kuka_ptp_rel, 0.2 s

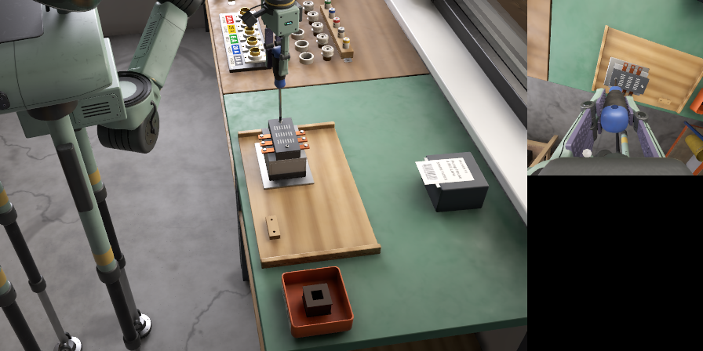R joints -59 115 52 104 52 116 110, 580 -12 274, 0 0 -100, 12 -99 0, 31. Torso joints 602. Base. Camera 219 -1094 1012, 20 69 -69, 96 -30 -1

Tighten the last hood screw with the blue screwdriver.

PTP_REL {A1 -0.83, A2 0.48, A3 0.40, A4 0.51, A5 -0.09, A6 -1.02, A7 13.31}
GRIP(21.6)
SET_torso({t1 2.0})
